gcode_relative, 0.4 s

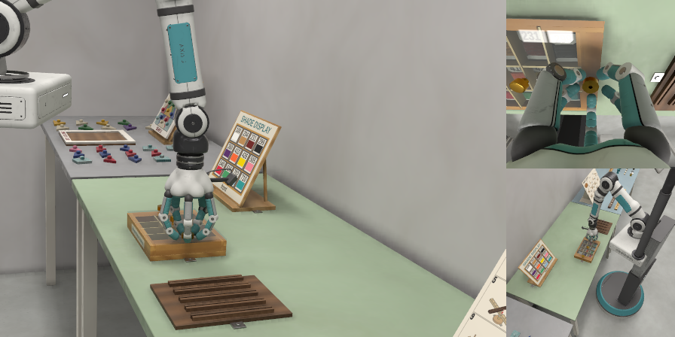R 452 59 916, 0 0 -100, -56 -83 0, 38, tips 0 -26 146, 27 -8 146, 17 22 146, -15 23 147, -23 -12 146. Base. Camera 515 -1425 1394, 5 98 -21, 100 -4 6

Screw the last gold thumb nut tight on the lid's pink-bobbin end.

G91 G1 X0.5 Y0.4 Z52.2 A0.0 B0.0 C0.0 S37.9
M100 (thumb) 0.0 -1.0 0.8
M100 (index) -2.0 0.4 0.3
M100 (ring) -0.9 -1.2 0.0
M100 (little) -0.5 1.2 -0.2
